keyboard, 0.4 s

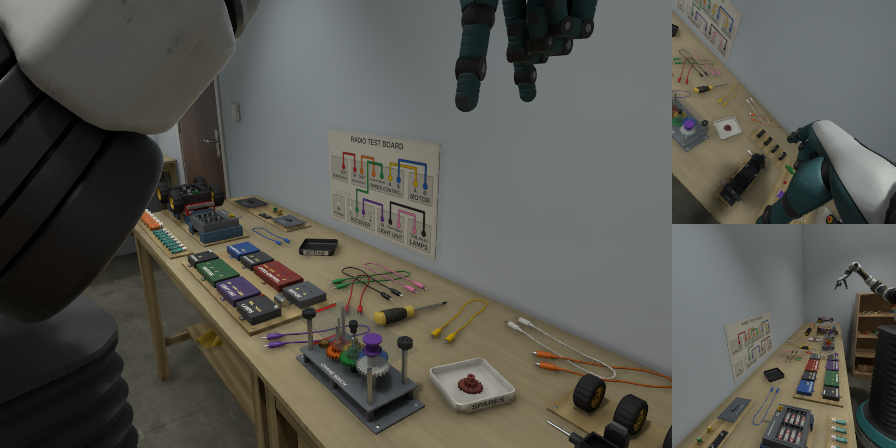R 131 13 370, 0 100 0, 67 0 74, 72, tips 15 -12 123, 15 106 124, 6 44 75, -10 40 69, -21 39 61. Base. Camera 533, -1 31 95, 100 3 0

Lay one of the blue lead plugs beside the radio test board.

> d15 f40 w41 i1 q2 j2 x1
